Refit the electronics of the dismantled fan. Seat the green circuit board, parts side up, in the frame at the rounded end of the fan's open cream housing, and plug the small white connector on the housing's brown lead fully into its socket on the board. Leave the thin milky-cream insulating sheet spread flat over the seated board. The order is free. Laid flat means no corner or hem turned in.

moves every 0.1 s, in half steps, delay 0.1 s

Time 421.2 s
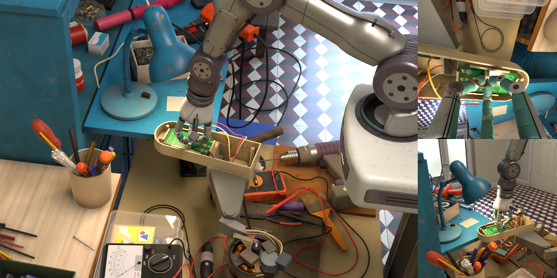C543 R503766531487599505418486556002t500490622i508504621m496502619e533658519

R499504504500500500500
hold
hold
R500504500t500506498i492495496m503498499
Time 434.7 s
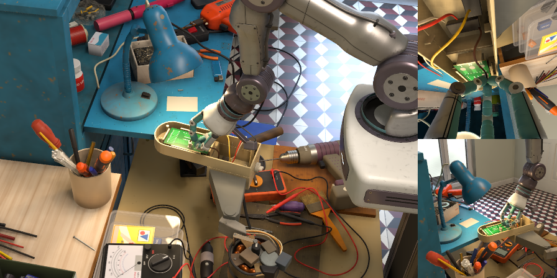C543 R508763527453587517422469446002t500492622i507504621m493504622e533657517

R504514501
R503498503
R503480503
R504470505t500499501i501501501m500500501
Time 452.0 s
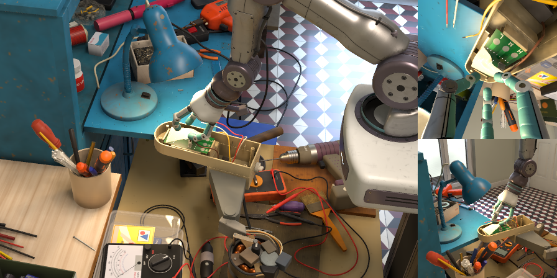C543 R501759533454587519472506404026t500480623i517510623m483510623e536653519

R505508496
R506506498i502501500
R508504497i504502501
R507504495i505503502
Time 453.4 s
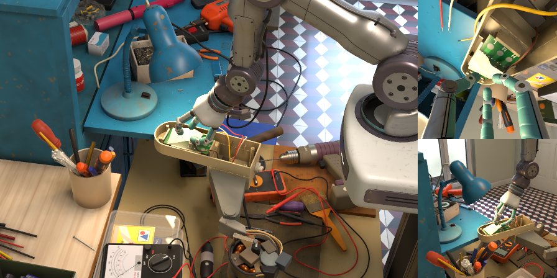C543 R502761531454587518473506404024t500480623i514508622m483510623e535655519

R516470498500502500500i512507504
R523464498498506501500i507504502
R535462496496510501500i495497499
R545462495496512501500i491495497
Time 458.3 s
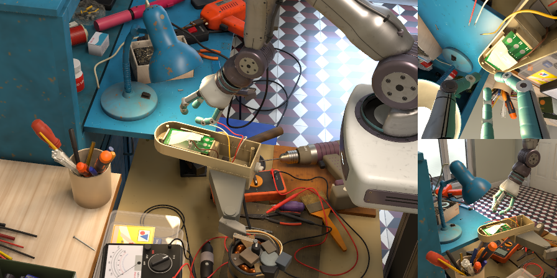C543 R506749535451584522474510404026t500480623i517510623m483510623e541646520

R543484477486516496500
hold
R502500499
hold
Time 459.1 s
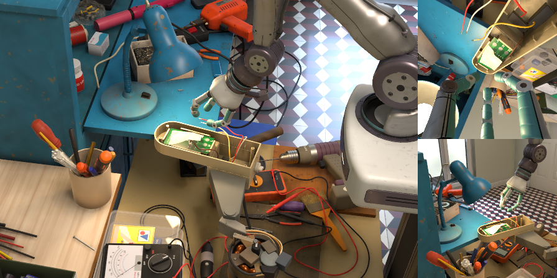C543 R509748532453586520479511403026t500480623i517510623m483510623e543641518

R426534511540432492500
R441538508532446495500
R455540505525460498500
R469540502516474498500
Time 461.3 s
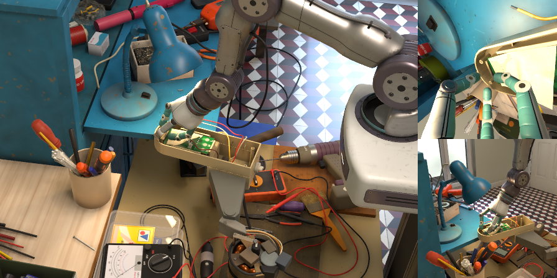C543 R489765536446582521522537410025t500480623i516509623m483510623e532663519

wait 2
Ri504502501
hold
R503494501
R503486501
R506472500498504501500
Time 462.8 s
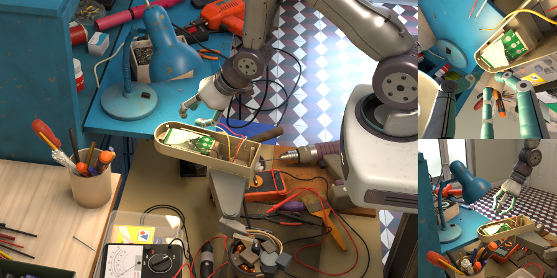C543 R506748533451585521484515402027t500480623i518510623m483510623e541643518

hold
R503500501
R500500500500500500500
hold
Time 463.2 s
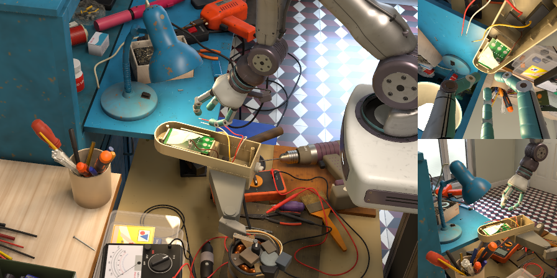C543 R512746531453586521469506405027t500480623i518510623m483510623e544640518

hold
hold
hold
hold
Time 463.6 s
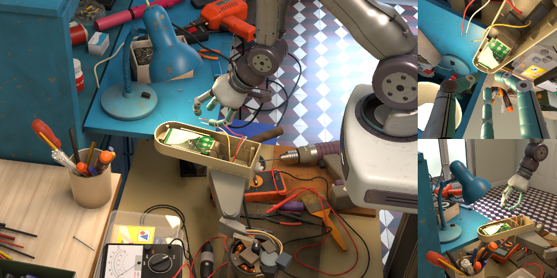C543 R512746531453586521469506405027t500480623i518510623m483510623e544640517

hold
hold
hold
hold
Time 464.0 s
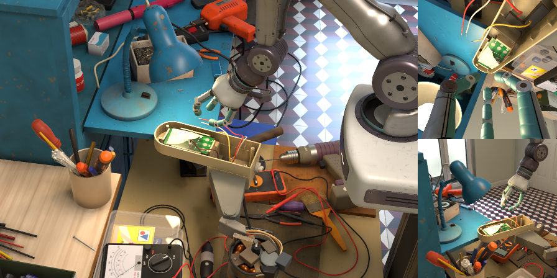C543 R512746531453586521469506405027t500480623i518510623m483510623e544640517

done
